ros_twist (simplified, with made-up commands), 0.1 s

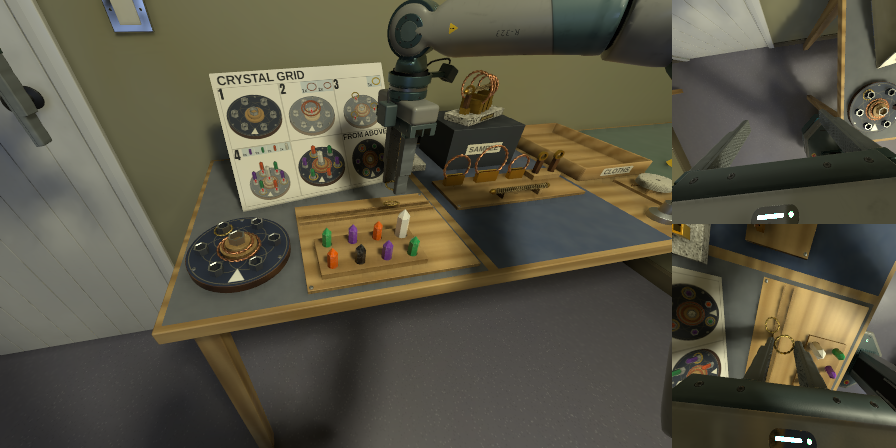R 604 -244 85, 0 -1 -100, -99 -11 0, 38. L 639 404 214, 0 0 -100, 0 -100 0, 128. Base. Head -12 38. Camera 139 -18 369, 77 -17 -62, -21 -98 0

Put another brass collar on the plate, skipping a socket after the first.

right_twist: {linear: {x: -0.045, y: 0.243, z: -0.003}, angular: {x: 0.06, y: -0.02, z: 0.26}}
right_gripper: {position: 0.000}
left_twist: {linear: {x: 0.001, y: 0.003, z: -0.002}, angular: {x: 0.00, y: 0.00, z: 0.00}}
left_gripper: {position: 0.128}
cmd_vel: {linear: {x: 0.000, y: 0.000}, angular: {z: 0.00}}
head: {pan: 0.00, tilt: 0.00}
